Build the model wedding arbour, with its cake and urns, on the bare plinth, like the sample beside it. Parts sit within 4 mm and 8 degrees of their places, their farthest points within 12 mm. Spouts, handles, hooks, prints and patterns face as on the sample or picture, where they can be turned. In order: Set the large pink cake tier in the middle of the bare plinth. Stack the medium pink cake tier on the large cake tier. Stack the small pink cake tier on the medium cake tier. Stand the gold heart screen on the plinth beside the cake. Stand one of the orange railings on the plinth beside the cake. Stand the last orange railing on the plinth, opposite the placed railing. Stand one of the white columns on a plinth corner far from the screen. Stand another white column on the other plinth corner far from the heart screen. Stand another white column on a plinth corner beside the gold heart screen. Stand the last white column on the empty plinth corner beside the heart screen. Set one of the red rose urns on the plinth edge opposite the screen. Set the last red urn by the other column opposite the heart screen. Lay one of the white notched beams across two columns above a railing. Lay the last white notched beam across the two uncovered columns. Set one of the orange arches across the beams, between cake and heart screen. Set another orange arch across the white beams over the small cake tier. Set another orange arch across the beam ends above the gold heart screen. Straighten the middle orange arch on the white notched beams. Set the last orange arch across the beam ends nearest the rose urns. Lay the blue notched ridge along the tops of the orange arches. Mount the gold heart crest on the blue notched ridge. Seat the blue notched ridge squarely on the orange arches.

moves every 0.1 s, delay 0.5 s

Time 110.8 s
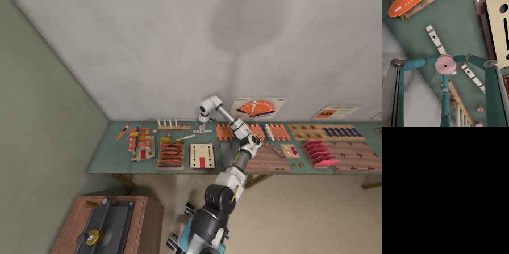C553 R524722405498599513419506441040t500474699i524513699m477514699e593675340 E441553

R499492434498495500500
R499497440498495500500
R499502449499496500500
R499508465499496500500
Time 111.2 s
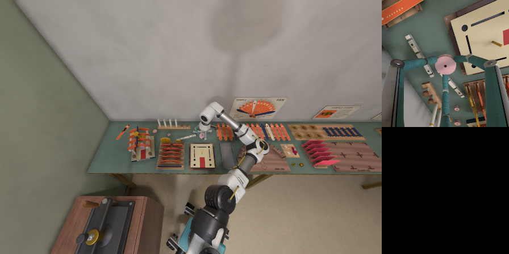C553 R523719383498599514424507436040t500474699i523514699m477514699e601673333 E441553

R499512479e513471486
R500510490
hold
hold
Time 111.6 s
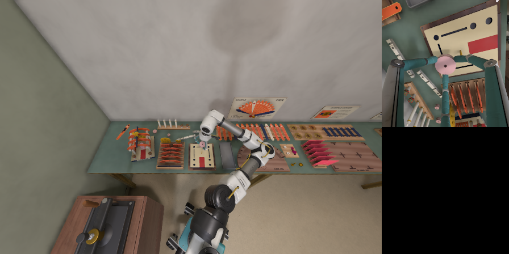C553 R523717362497599513428507431040t500474699i523514699m477514699e606674328 E441553

hold
hold
hold
hold
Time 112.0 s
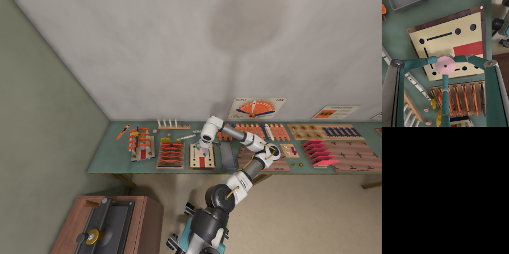C553 R523720355497599512430507429040t500474699i523514699m477514699e609668325 E441553

hold
R500499499
hold
hold
R500499499
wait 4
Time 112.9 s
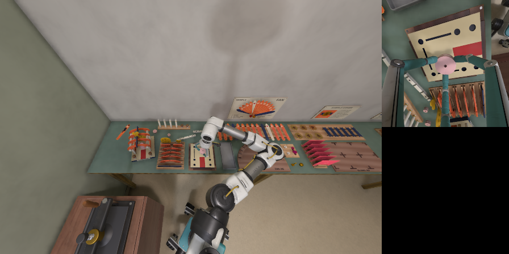C553 R523721355497599512430506429040t500474699i523514699m477514699e610666325 E441553

hold
R500499500
R500501501
R499503502
R499504503i485491496m517491494
R499503503
R500503501
R500503499
R500504498
R500505499
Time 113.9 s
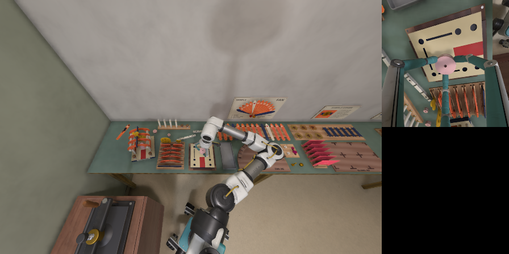C553 R523722356497599512430506429040t500474699i523514699m477514699e609666325 E441553

R500506499
R500506499
R500506498i484493495m515490495
R500505498
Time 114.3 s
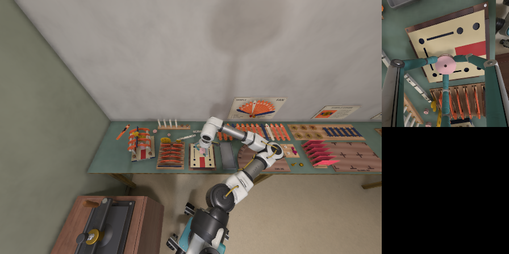C553 R522723357497599512430506429040t500474699i524513699m477514699e609666325 E441553

R500505499
R500505499
R500506499
R501506498
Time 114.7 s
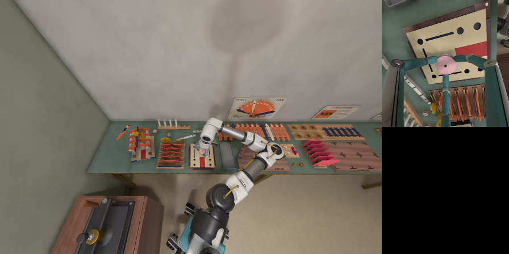C553 R522726357497599512430506429040t500474699i524513699m477514699e610666325 E441553

R501506498
R500505499
R500505499
R500505499
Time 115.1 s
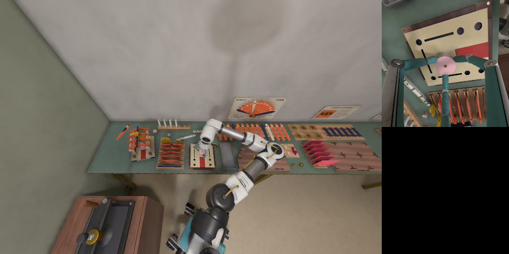C553 R522728357497599512430506429040t500474699i523514699m477514699e610665324 E441553

R500506499
R500506498e501504498
R500506498
R500505499
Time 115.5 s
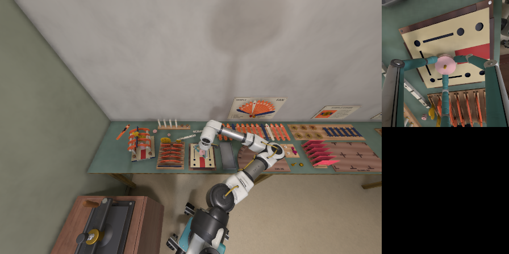C553 R522730357497599512430506429040t500474699i523514699m477514699e610665324 E441553

R500505499
R500504499
hold
hold
